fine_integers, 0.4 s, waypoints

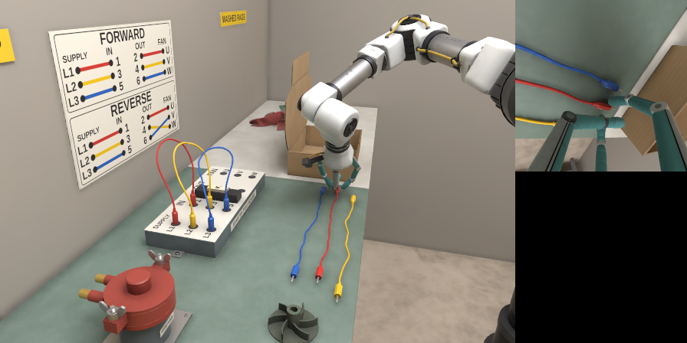R 396 -409 19, 0 -55 -84, 1 -84 55, 37, tips 0 35 181, 17 10 199, -17 10 199. Base. Camera 313 638 514, 27 -88 -40, -96 -29 0
39557,-40936,1947,25646,191,-13,3686,0,3469,18097,1734,1006,19940,-1706,996,19937,0,0,0

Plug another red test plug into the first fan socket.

39557,-40841,628,25678,126,74,3658,0,3397,18016,1723,1007,19945,-1702,935,19884,19,9,-3
